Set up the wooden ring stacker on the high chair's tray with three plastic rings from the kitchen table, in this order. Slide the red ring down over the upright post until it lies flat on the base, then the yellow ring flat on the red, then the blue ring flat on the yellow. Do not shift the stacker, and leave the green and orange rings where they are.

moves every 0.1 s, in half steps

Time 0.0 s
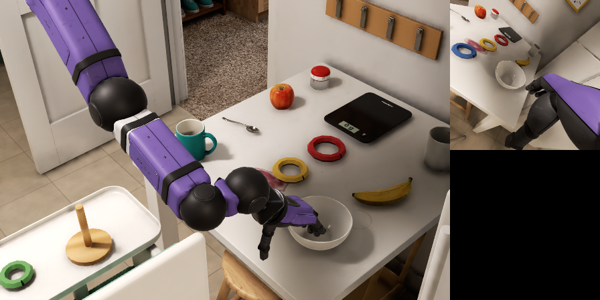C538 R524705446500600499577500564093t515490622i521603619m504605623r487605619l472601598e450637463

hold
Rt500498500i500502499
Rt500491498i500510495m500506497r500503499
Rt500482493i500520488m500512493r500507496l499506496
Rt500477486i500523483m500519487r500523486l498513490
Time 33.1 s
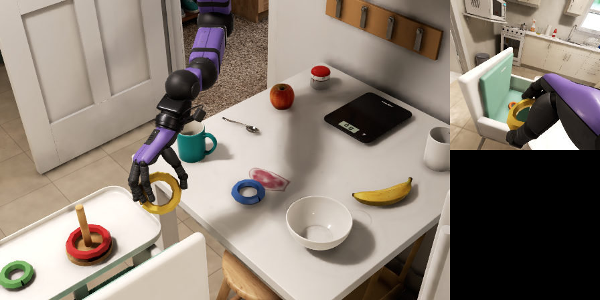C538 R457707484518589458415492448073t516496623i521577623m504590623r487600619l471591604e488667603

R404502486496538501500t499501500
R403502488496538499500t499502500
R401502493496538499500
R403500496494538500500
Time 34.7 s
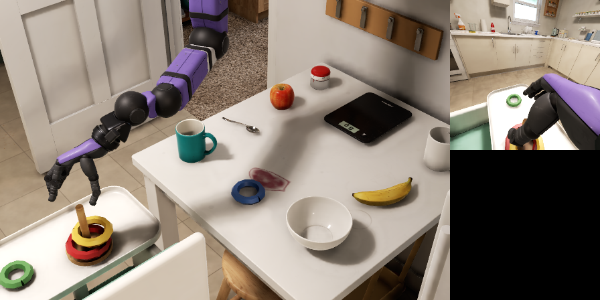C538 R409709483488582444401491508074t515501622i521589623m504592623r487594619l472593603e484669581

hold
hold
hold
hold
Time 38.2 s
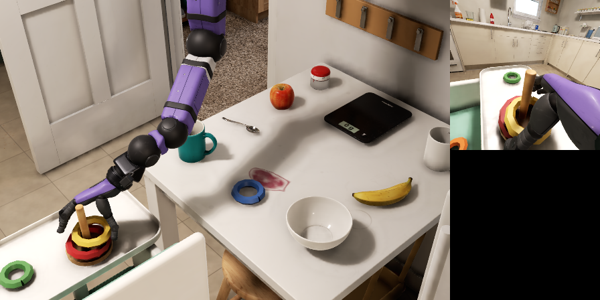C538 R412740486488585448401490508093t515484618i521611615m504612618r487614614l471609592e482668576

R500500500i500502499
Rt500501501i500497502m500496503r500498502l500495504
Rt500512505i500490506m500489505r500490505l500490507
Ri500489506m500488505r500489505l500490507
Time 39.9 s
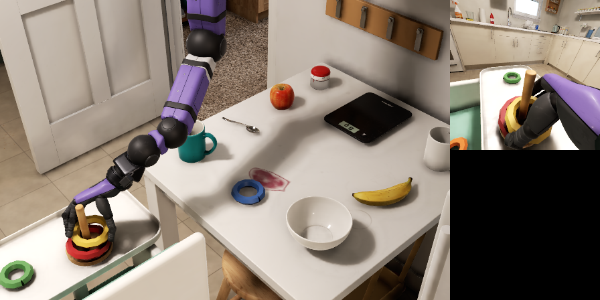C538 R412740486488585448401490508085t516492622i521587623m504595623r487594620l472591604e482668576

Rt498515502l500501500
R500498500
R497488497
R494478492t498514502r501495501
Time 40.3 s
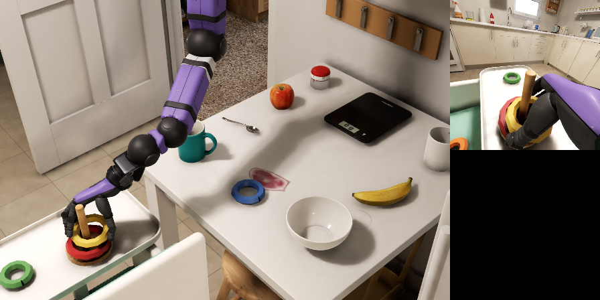C538 R412739486488585448401490508084t515492622i522586623m504596623r487595619l472592603e482668577

R490486486497500501500
R488504484
R491516489498500499500
R496516494
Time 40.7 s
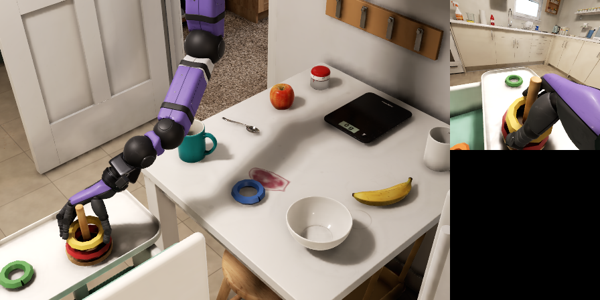C538 R410739483487584447401490508083t515492622i522585623m504596623r487595619l472592603e481668574

R499512502t500513501i499495500r501495501
hold
hold
Rm500496501r502496500
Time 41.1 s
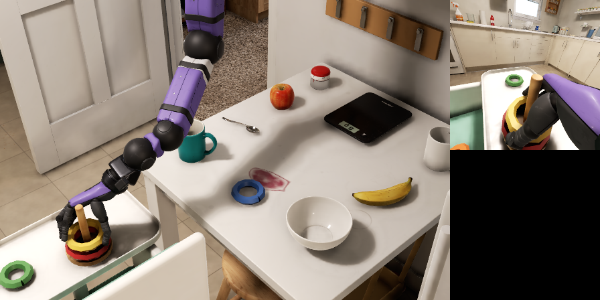C538 R410740482487584447401490508083t516493622i522586623m504597623r487595619l472592603e481668573

Rt499506501i499497500m500498500r501498500
R499502502t499500500i500499500m500499500r500499500
Rt500498500i500501500m500501500r500501500l500501499
Rt500497500i500503500m500503500r500502500l500503499
R502502501t500496499i500504500m500504500l500504498
Rt499493496i499511498m500508500r500509500l500508496
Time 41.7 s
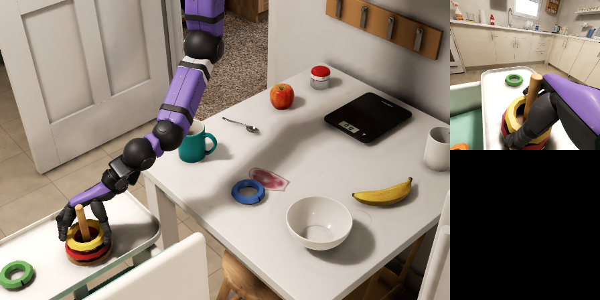C538 R410740483487584447401490508090t516489622i523589623m504599623r486597619l472594602e481668573

Rt498490495i499521493m500511498r501510498l500507496
Rt497495497i499517494r501509498
Rt500500499m500505498r501506498l500504497
R500488500t502504502l500504497
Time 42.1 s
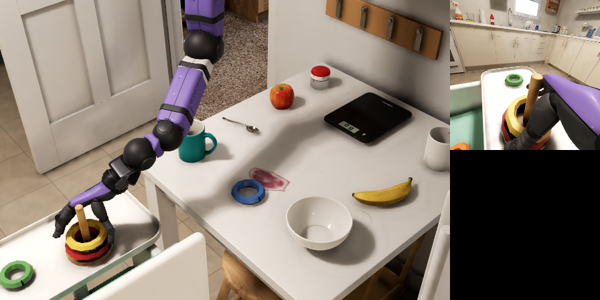C538 R410740483488584447401490508093t513482618i522608617m504610621r487608618l472602598e481668573

R500466500t502503502l500504497
R500440500
R500416500
R509400497503498499500
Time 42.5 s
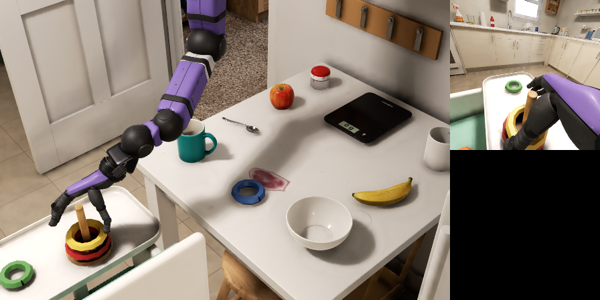C538 R410728483488584447401490508093t515485620i522609616m504610620r487610617l472605595e483668577

R527398494505492497500
R553414492507484498500
R580438494511478499500
R600462496510472501500
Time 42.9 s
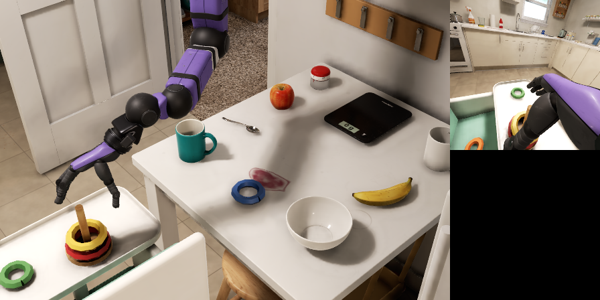C538 R421710482494587451400491497093t515485620i522609616m504610620r488610617l472605595e485669582

R606480498508468501500
R609494508506468500500
R610498512504468499500
R610500518502468501500
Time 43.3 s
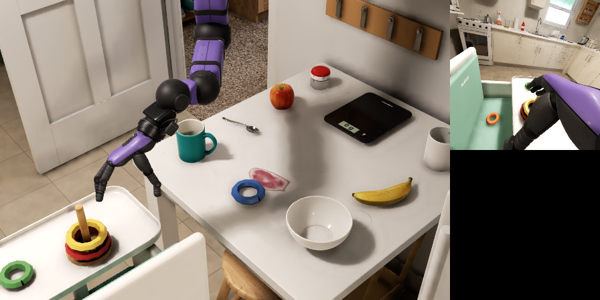C538 R444707483504589455404491474093t515485620i522609616m504610620r488610617l472605595e486669591

R605500525502468501500
R605500534502468501500
R603500539501466498500
R599500546499466497500
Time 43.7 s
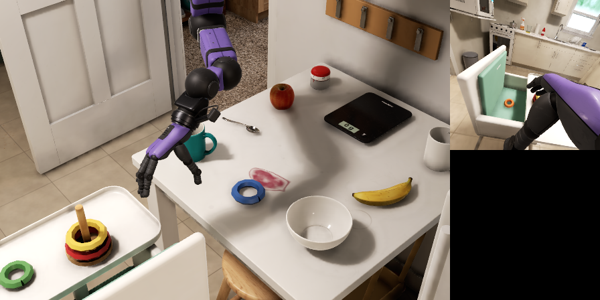C538 R467707490514590458413491452093t515485620i522609616m504610620r488610617l472605595e481667604

R594500553499466497500
R592500559501468498500
R588500566500468500500
R578504565498470499500
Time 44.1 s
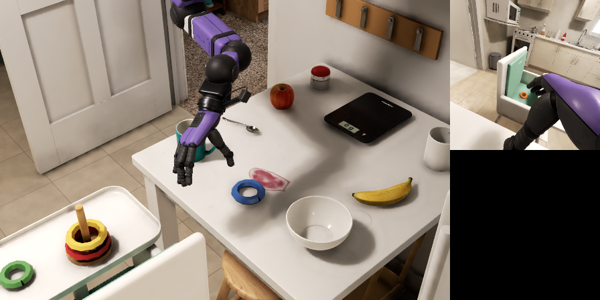C538 R487707502523590462426491433093t515485620i522609616m504610620r488610617l472605595e467662614

R560510561501474498500
R550512554501478498500
R541516549501480498500
R532522544500482500500
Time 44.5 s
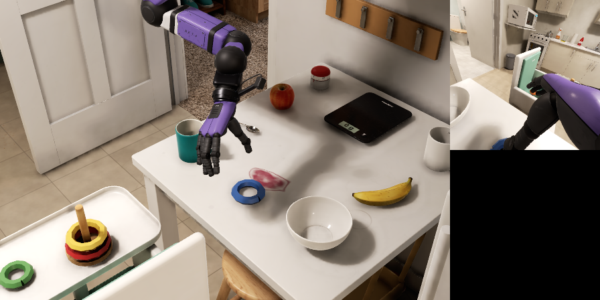C538 R498710514530589466438491422093t515485620i522609616m504610620r488610617l472605595e449658609

R525530540500486500500
R522532536500488500500
R523542535502488501500
R519562531502488501500
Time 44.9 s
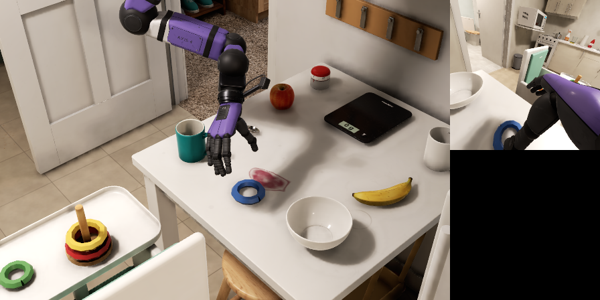C538 R504717523533589469446491416093t515485620i522609616m504610620r488610617l472605595e439656592

R513572525502490501500
R504560514
R502538507
R501518503
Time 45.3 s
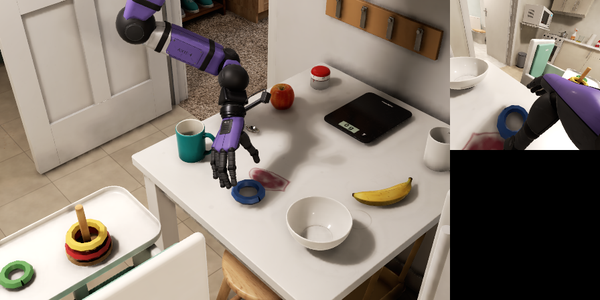C538 R505730526534590471450491414093t515485620i522609616m504610620r488610617l472605595e439656583

hold
hold
hold
R509516492t500501501i500498501m500498501r500499500l500499501
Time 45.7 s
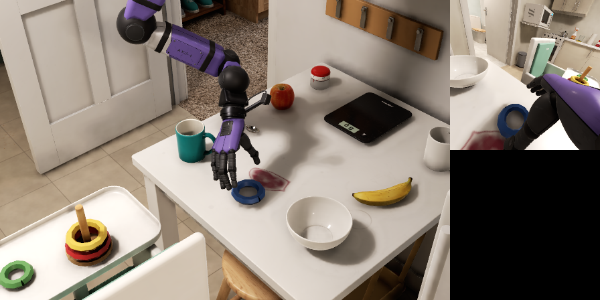C538 R506730526534590472450492414093t515485620i522609616m504610620r488610617l472605595e439656583

R517534487t500505502i500495502m500495502r500496502l500496503
R521548486t500505501i500497501m500498500
R519552485t500503501i500497501m500497501
R513544492t500502500i499500500m501500500
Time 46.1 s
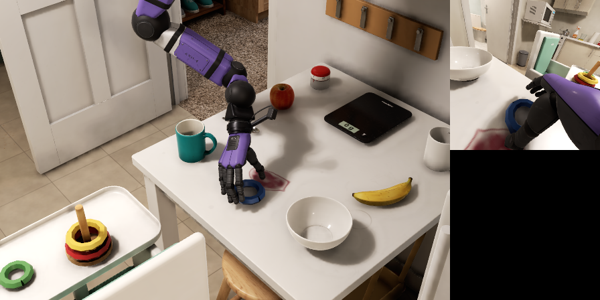C538 R510740523534590471450492414093t515490621i521605618m504606622r488606619l472602598e447660594

R506530496t500506501i500498501m500499501
R500516500t500511502i500496502m500498501
Rt500498500i500499501m500499501
hold
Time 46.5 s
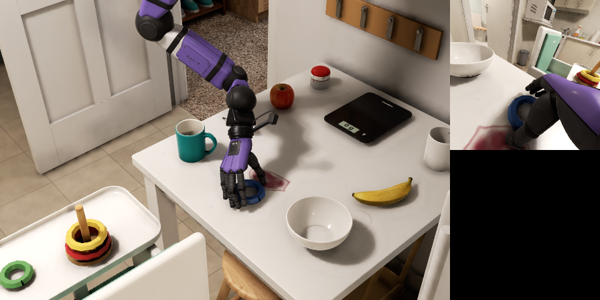C538 R510743523534590472450492414093t516493622i521602619m504605623r488606619l472602598e449661594

Rt500504500i500499500m500495500r500496500l500498501
Rt499511500i500491503m500488500r500488500l500492504
Rt499512500m500488500r500488500
Rt499512500m500488500r500489500l500495502
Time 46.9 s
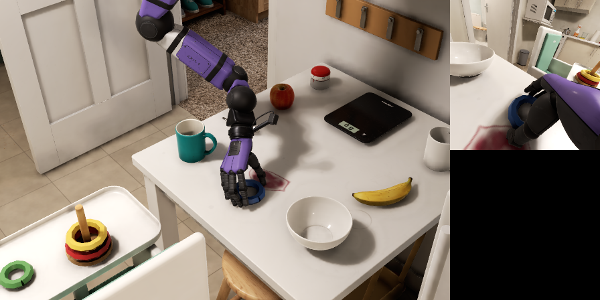C538 R510743523534590472450492414082t517499622i521595622m504596623r488595619l472595602e449661594

Rt498500500i500494501m499500500r500496500
Rt498499500m500501500r500501500
Ri500496501l500510495
Rt498502500i500495501m500499500r500499500
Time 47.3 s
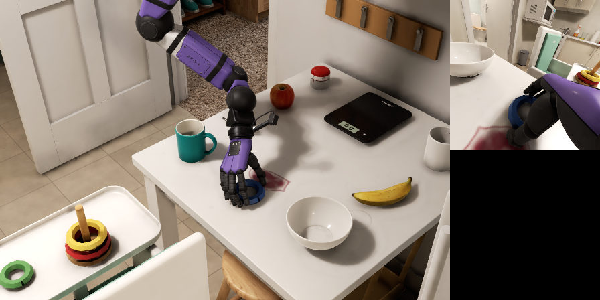C538 R510743523534590472450492414080t517498622i521590623m504597623r487595619l472599600e449661594

Rt498507500i500493501m500497500r500499500
Rt498512501i500491501m500495501r500498500l500501499
Rt498514500m500495500r500498500l500499501
hold
R498502499m500497500r500498500l500501499
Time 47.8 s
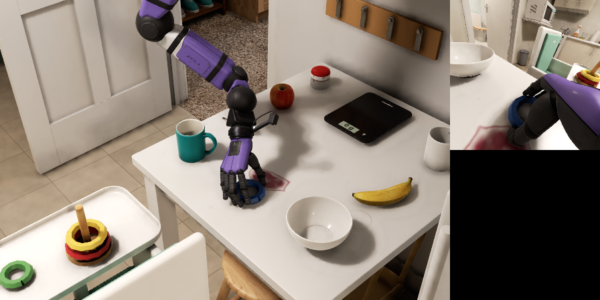C538 R510743523534590472450492414077t517499622i521587623m504595623r487594619l472602598e449661594

Rr500497500l499500500
Rl500499501
hold
R498500499m501496500l501500500
R498496499
R498484499r500496501l500499500
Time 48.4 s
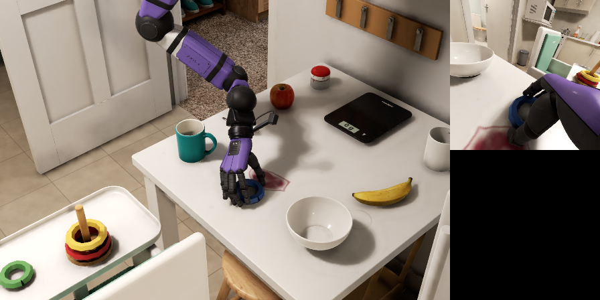C538 R510742523534590472450492414077t516500622i521587623m504596623r487594619l472602598e449661594

R500472500
R500462500t500513500l499500500
R500458500r501497500l500503498
R500464500
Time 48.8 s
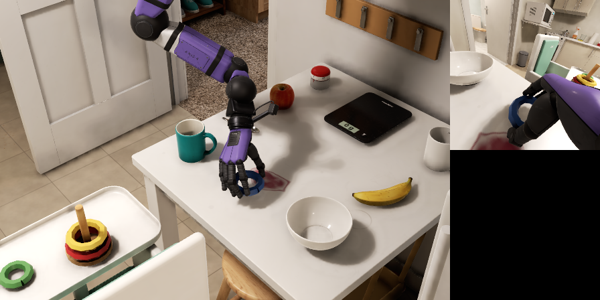C538 R510735523534590472450492414076t517500622i521587623m504596623r487594619l472603597e446659593

R503474499
R501486498
hold
hold
hold
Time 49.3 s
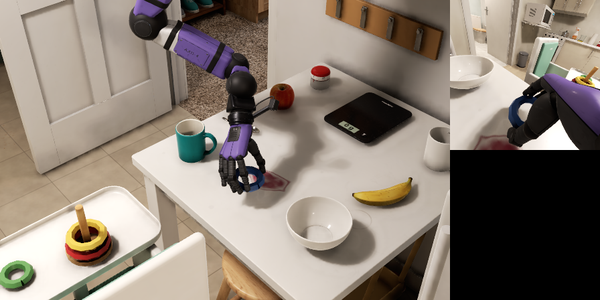C538 R510732523534590471450492414076t517500622i522587623m504596623r487594619l472604596e445659593

R500478500
R500454500
R497430497
R492416491500502500500t501512500i499494500m500495500r500496501
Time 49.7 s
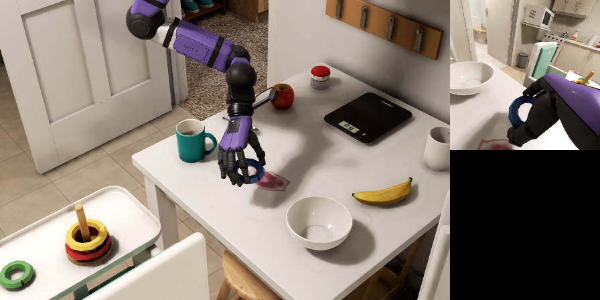C538 R510723522534590471450492414076t517500622i522587623m504596623r487594619l472604596e443658593

R480426477500506500500
R469446465500508500500
R460460460500510500500
R458472459498512499500t499513501r501498500
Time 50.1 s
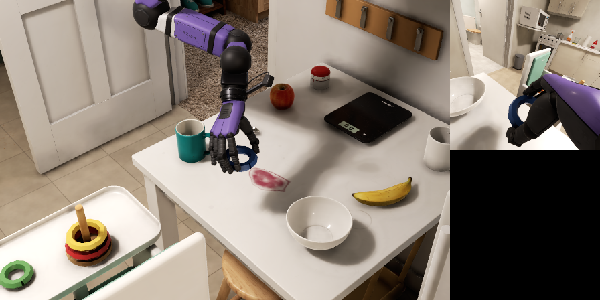C538 R504710516532590470446492416076t518500622i521587623m504595623r487593620l472604596e447658607

R456484461498512499500
R453490462498512499500
R448494460498512499500
R441498456500514500500
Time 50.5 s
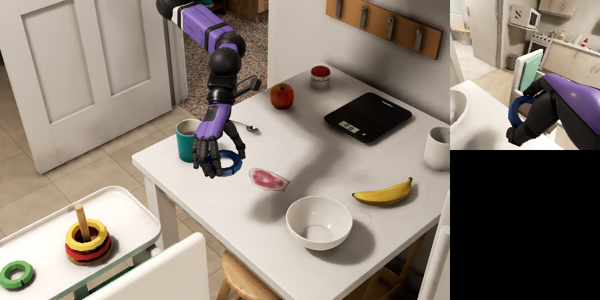C538 R494708507530590467439491421076t518500622i521587623m504595623r487593619l472604596e463659620

R434500456501518498500t498513500m500496500
R424498450498522499500
R411500450500524500500
R405500450500528500500
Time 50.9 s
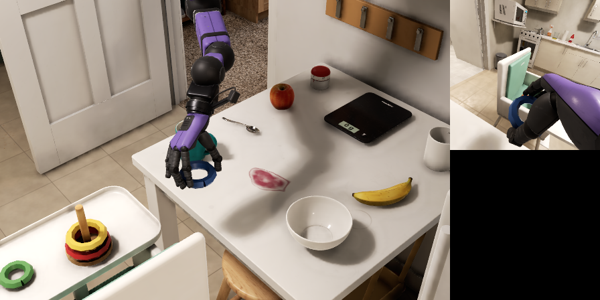C538 R478708497525590463428492431076t517500622i521587623m504596623r487594619l472604596e481662619

R401500456500530500500
R399500461499532502500
R398500463499534502500
R398500469500536500500
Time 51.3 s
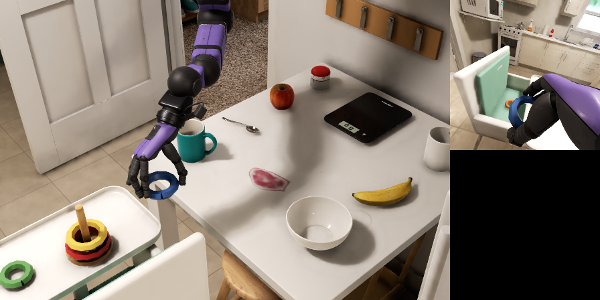C538 R456708488516589458414492449076t517500622i521587623m504596623r487594619l472604596e488666606

R399500474500538500500
R401500481499538502500
R402500483497538501500
R404500490497538501500
